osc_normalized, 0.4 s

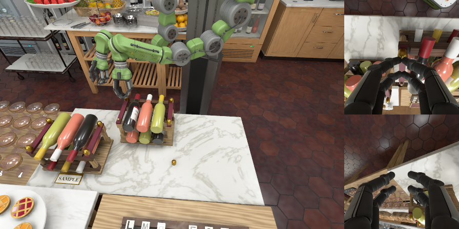R 491 -423 182, 36 -19 -91, 6 98 -18, 27, tips 18 -21 147, 18 21 147, -18 21 147, -18 -21 146. L 536 -177 206, 28 11 -95, -43 90 -2, 0, tips 18 7 146, 18 -8 147, -18 -5 147, -18 7 146. Base. Camera 1026 396 809, -60 -34 -73, -50 87 0

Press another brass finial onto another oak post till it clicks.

[-0.003, 0.003, 0.004, -0.001, -0.003, 0.000, 0.58, 0.000, 0.000, 0.000, 0.000, 0.000, 0.000, 0.000, 0.000, 0.000, 0.000, 0.000, 0.000, 0.008, -0.012, 0.060, -0.021, -0.009, -0.002, 1.00, 0.005, -0.135, -0.125, 0.000, 0.171, -0.185, 0.000, 0.170, -0.197, 0.000, -0.177, -0.185, 0.000, 0.000, 0.000]
